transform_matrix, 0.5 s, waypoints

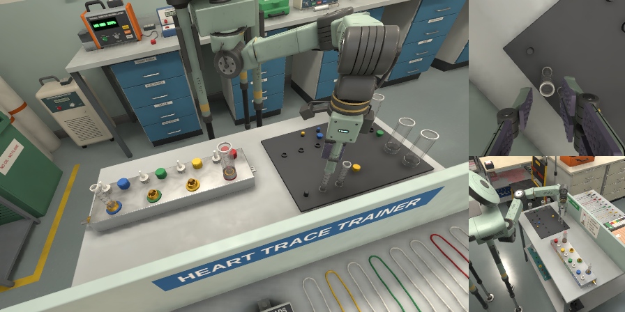R 759 96 133, 0 0 -100, -80 60 0, 32. Base. Camera 1040 -175 521, -69 11 -71, 26 96 -11
matrix: -0.603 -0.798 0.003 0.759 -0.798 0.603 0.000 0.096 -0.002 -0.002 -1.000 0.133; gripper: 0.032
base: 0.000 0.000 0.000

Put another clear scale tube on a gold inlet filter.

matrix: -0.603 -0.798 0.004 0.760 -0.798 0.603 0.003 0.097 -0.005 -0.002 -1.000 0.086
